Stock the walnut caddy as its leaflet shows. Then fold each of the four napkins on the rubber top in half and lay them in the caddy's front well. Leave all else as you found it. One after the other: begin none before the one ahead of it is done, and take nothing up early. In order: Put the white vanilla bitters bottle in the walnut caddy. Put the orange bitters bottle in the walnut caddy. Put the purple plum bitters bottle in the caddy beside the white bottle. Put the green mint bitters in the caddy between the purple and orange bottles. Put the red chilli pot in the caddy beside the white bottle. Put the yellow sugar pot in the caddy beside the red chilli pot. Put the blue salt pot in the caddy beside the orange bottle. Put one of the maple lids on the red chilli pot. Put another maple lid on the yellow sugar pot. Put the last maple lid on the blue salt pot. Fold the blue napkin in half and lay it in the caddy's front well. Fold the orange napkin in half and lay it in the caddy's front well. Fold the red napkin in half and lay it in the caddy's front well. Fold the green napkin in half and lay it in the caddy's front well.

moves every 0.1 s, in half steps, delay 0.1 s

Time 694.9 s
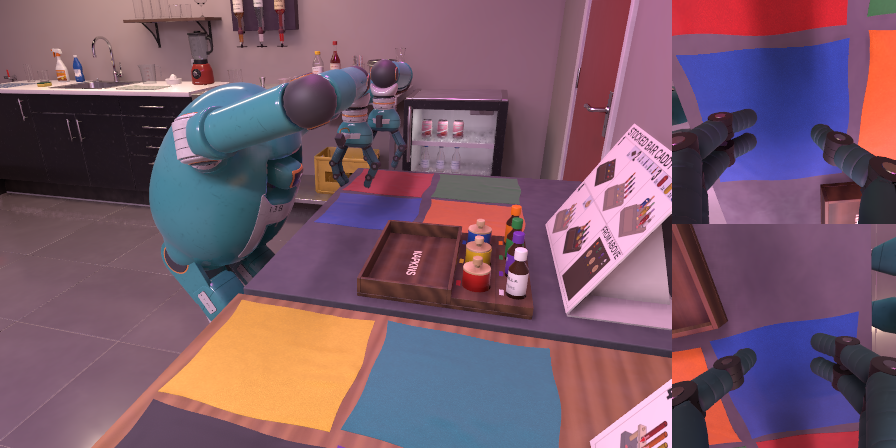C522 R509588539500600500409500542045t500468645i512530646m488530646e489529467 L528588581500600500591500458046t500532645i512469646m488469646e544540654

B500496534
B499498524
B500499513
hold
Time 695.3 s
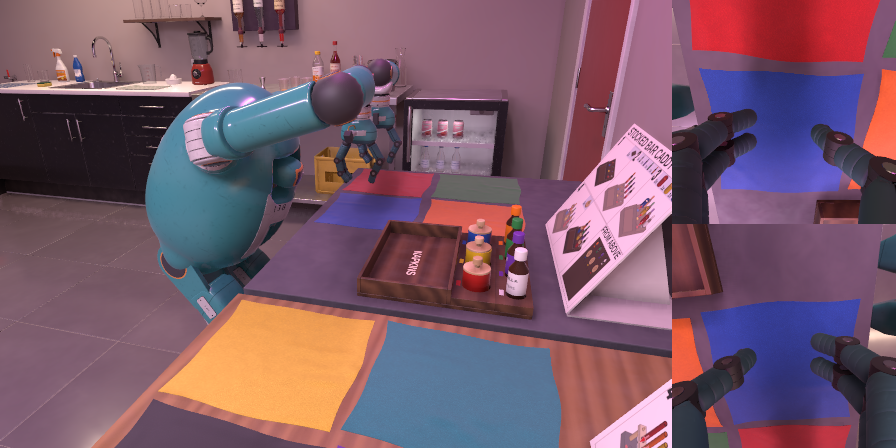C522 R511588546500600500405500532045t500468645i512530646m488530646e499529473 L526588590500600500595500468046t500532645i512469646m488469646e533540664

hold
hold
hold
hold
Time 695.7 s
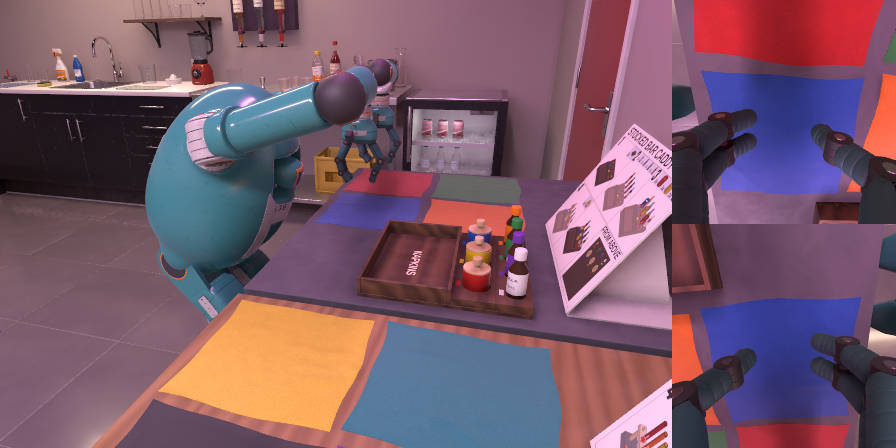C522 R512588546500600500405500532045t500468645i512530646m488530646e500529473 L526588591500600500595500469046t500532645i512469646m488469646e533540665

hold
R502512500 L500512500
R502526500 L500526500
R502542498 L500542500
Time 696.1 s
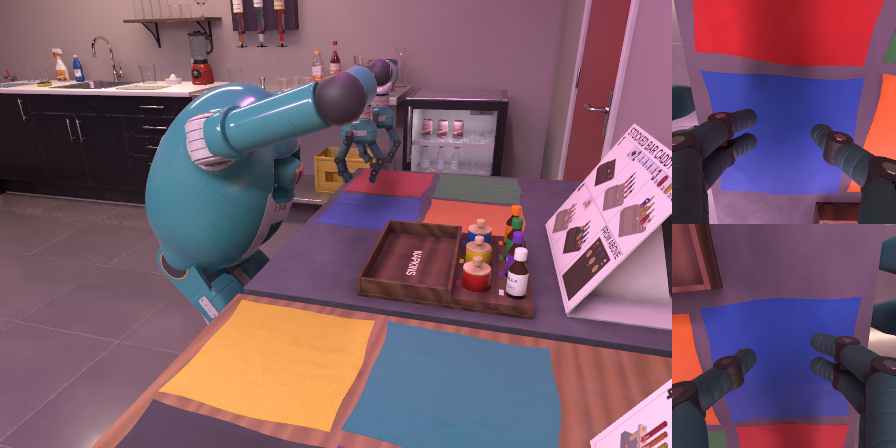C522 R512589547500600500405500532045t500468645i512530646m488530646e500529473 L526589591500600500595500469046t500532645i512469646m488469646e533540665

R504554496 L500554498
R504562498 L498562498
R504566498 L498566500
R504564498500498500500e508536501 L500566500
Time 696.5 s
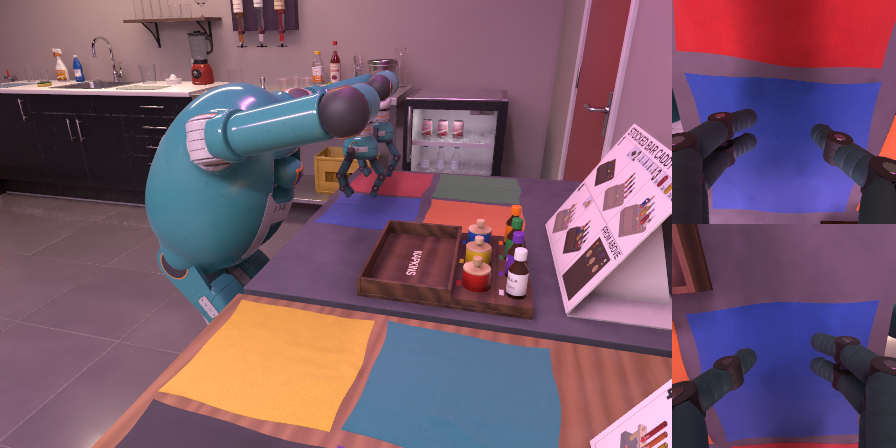C522 R513600546500600500405500532046t500468645i512530646m488530646e502536473 L526600591500600500595500469046t500532645i512469646m488469646e534546665

R504560498e506528501 L500562500
R502546500 L500546500
R500532500 L500530500
R500516500 L500516500
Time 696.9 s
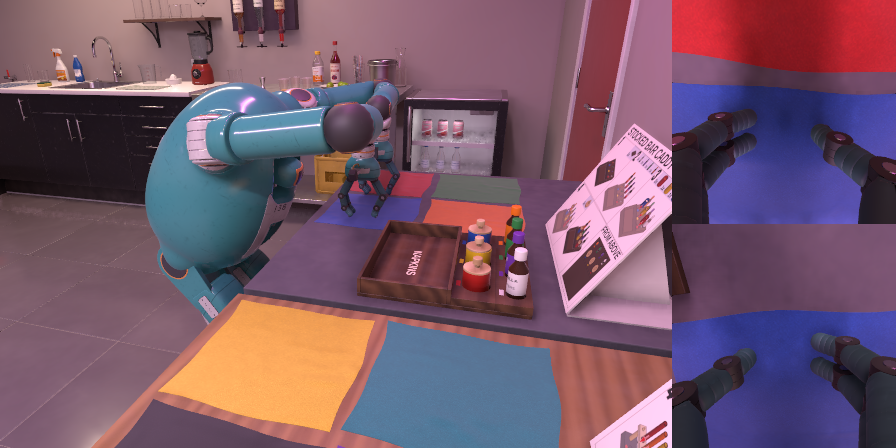C522 R513612546500600500405500531046t500468645i512530646m488530646e503543473 L526612590500600500595500469046t500532645i512469646m488469646e534552665

hold
hold
hold
R500502500 L500500500
R500504500 L500502500
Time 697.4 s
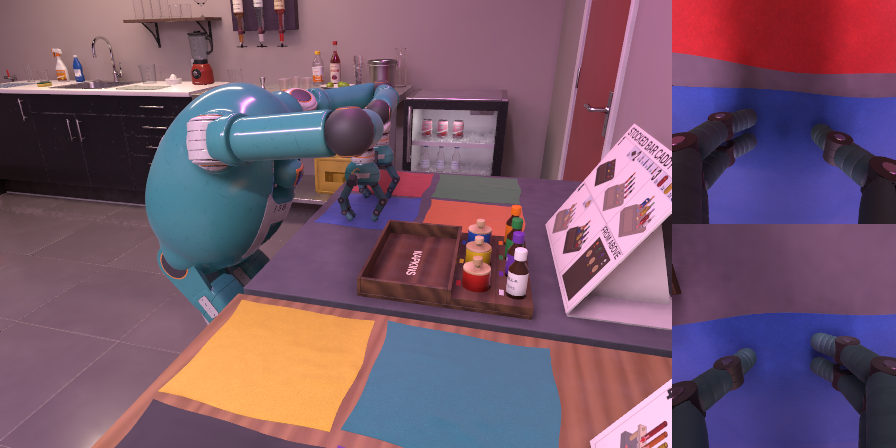C522 R513614546500600500405500531046t500468645i512530646m488530646e504544473 L526614590500600500595500469046t500532645i512469646m488469646e534553665

R500506500 L500504500
R500506500 L500506500
R500506500 L500506500
R500504500 L500506500
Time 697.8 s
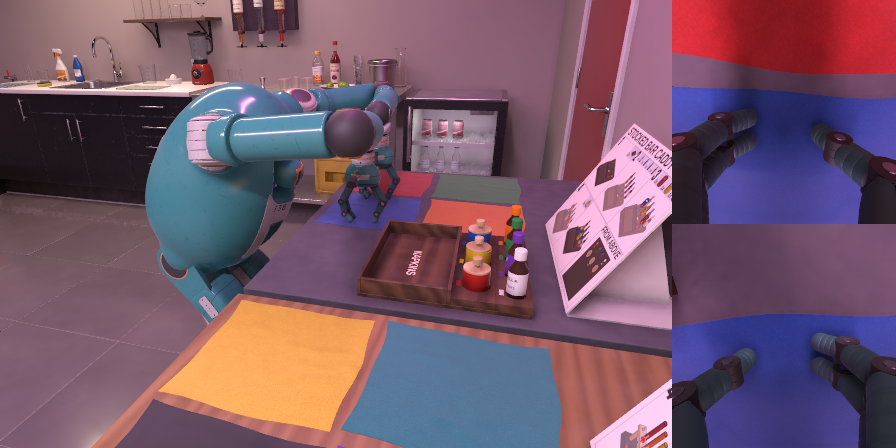C522 R513615546500600500405500531046t500468645i512530646m488530646e504545473 L526615590500600500595500469046t500532645i512469646m488469646e534554665

R500504500 L500506500
R500506500 L500506500
Ri500501501m500501501
Li500499501m500500501
hold
Ri500502501m500502501
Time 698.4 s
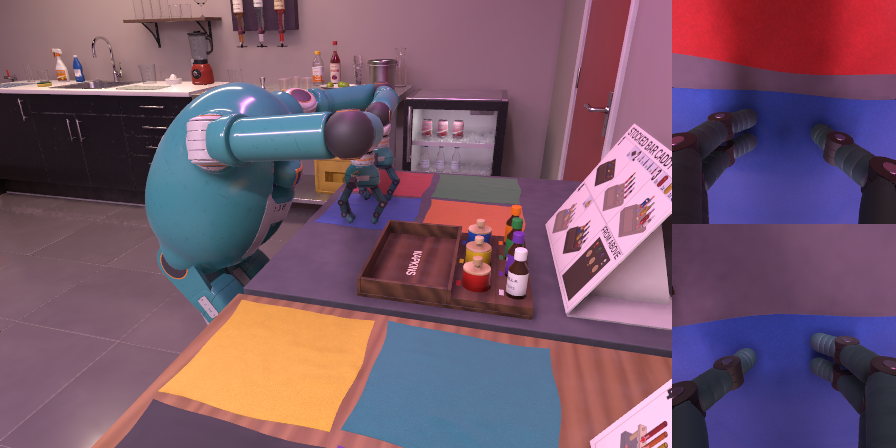C522 R513616546499600500405500531045t500468645i512530646m488530646e504545473 L526616590500600500595500469046t500532645i512470646m488469646e534554665

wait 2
R500506500500500500500m500503501 L500504500502500500500
R502506500502500502500i500503501 L500504500502500502500
Li500498501
R500504500m500503501 L500506500500500502500
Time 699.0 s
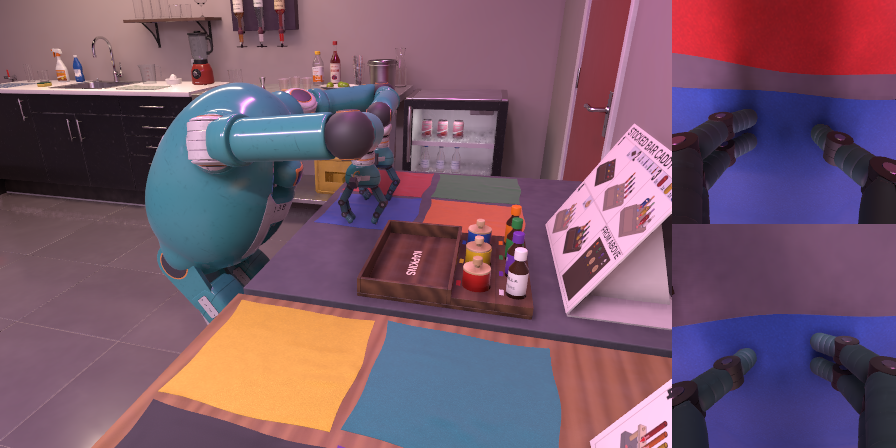C522 R513616546498600501405498530045t500468645i512530646m488530646e504546473 L526616590499600501595501469046t500532645i512469647m488469647e535554665

hold
Rt500499501
L500504500
R498506500
R498506500500500502500 Lt500501500
Lm500501500
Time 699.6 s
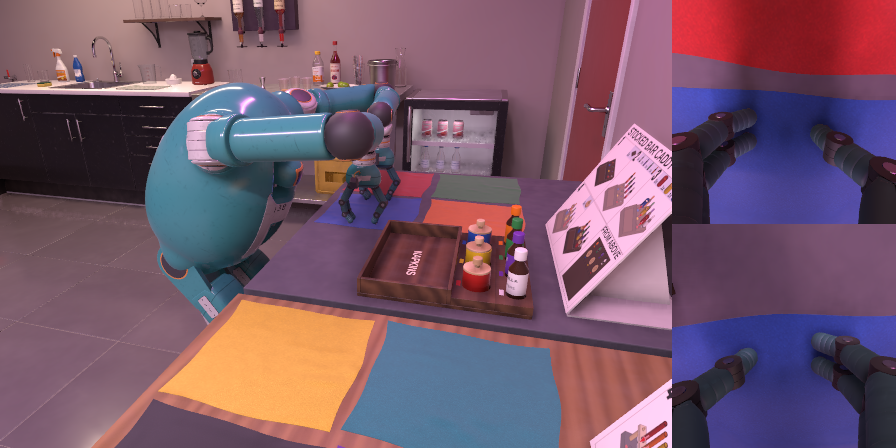C522 R513616546499600501405498530045t500469645i512531647m488531647e504546472 L526616590498600501595502469046t500531645i512469647m488469647e535554665

hold
Ri500502500 Lt500501501
hold
Rt500503500i500498500m500498500 Lt500498500i500503500m500503500
Rt500508498i500493498m500493498 Lt500491498i500508498m500508498
Rt500514496i500488497m500489497 Lt500485496i500513497m500512497
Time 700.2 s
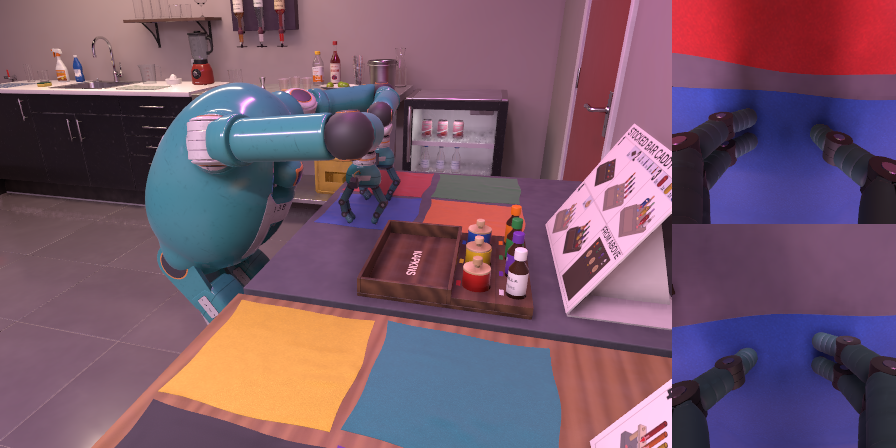C522 R513616546498600501405498531046t500469645i512531647m488531647e504546472 L526616590498600501595502469044t500531645i512470647m488470647e535554665

Rt500515496i500488497m500488497 Lt500487497
Rt500518495i500487497m500487497 L498504502t500487497i500511498m500510498
Rt500510498i500492499m500491499 Lt500495500i500506500m500505500
R500504500t500503500i500496500m500496500 L500502500t500499501i500502501m500502501
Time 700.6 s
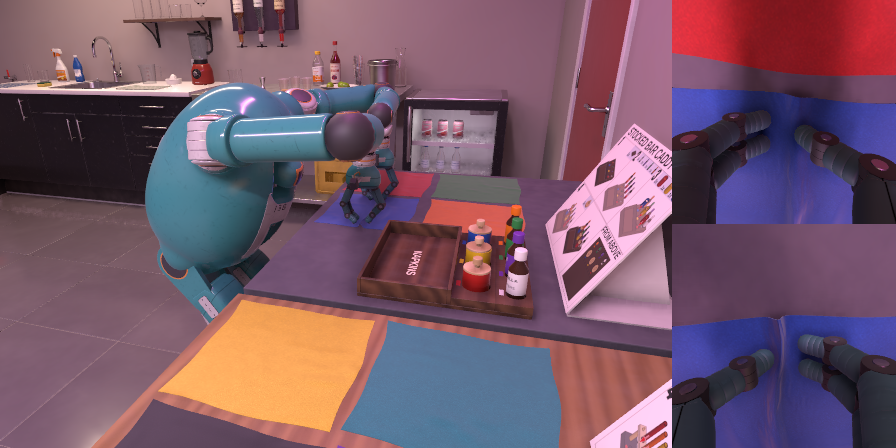C522 R513617546498600501405498530015t500486641i512517644m488518644e504546472 L525616591498600501595502469017t500516642i512482644m488482644e535555665

Rt500485505i500510503m500510503 L500504500t500502502
R500500500i500512503m500512503 L500500500m500499501
Ri500514504m500514504
Rt500489503i500511503m500512503 Li500501501m500500501
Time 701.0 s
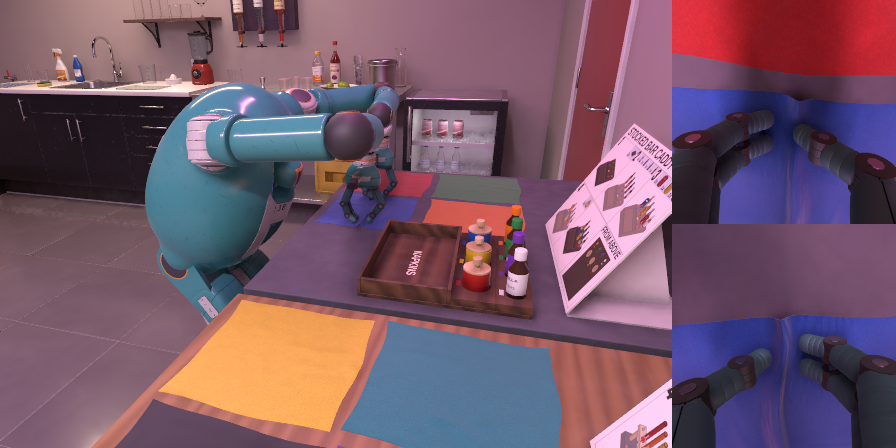C522 R513616546498600501405497530025t500479644i512522645m488522645e504546472 L525616591498600501595502469016t500517643i512483645m488483645e535555665

Rt500490502i500509502
Rt500491502m500509501 Lt500500501
Rt500491502i500507501m500508501
Rt500499502i500499501m500499501 Lt500497500i500503500m500503500
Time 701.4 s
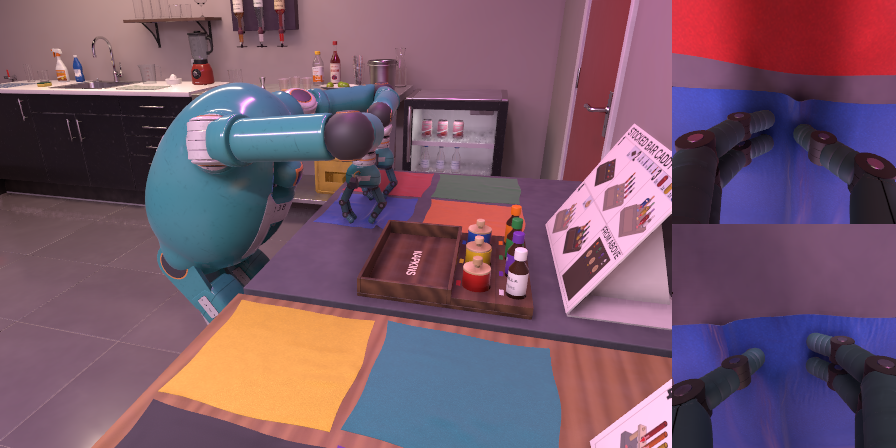C522 R513616546498600501405497531035t500475645i512527647m488527647e504546472 L525616591498600501595502469016t500517644i512484646m488484645e535555665

Rt500502501i500496500m500496500 L502504500t500487495i500511497m500510497
Rt500504501i500495500m500495500 Lt500477488i500519492m500519492
Rt500505500i500494499m500493499 Lt500475486i500523490m500521491
R500506498t500505500i500494500 Lt500482490i500517492m500516493
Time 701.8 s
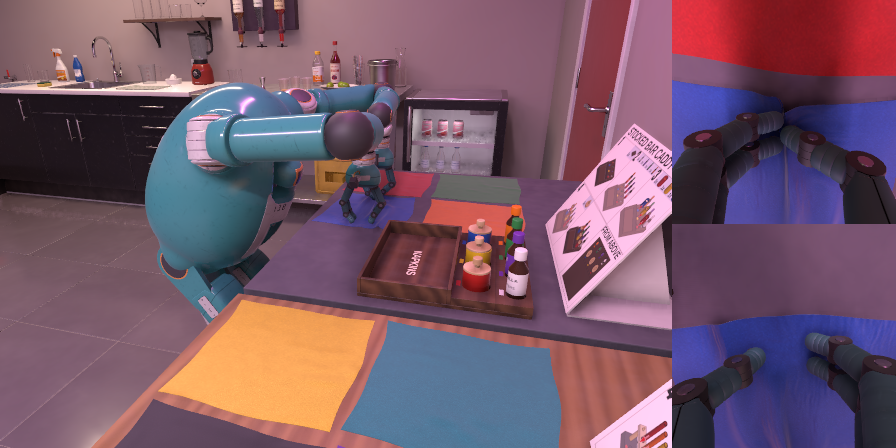C522 R513616546498600501405498531033t500476646i512525647m488527647e504546472 L525617591498600501595502469000t500502638i512495642m488495642e535555665

Rt500505500i500494500m500494500 L500504500t500489495i500512495m500511496
Rt500505500i500495500m500495500 Li500512495m500510496
R500500500500500500500t500506500i500494500m500495500 L500500500t500513509i500493506m500492506
Ri500494500m500494500 Lt500510508i500495505m500495505
